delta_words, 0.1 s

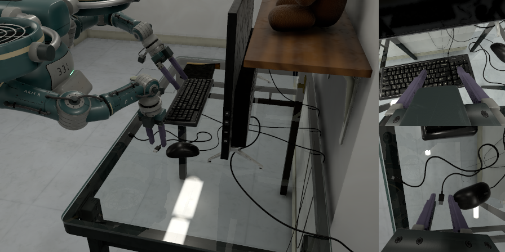R -109 683 986, 8 98 18, 92 0 -39, 32. L -38 592 1253, 59 79 -18, -29 0 -96, 80. Camera 713, 0 53 85, 100 1 0

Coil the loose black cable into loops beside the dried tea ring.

R down 3 near 1 tipaway 0 L down 1
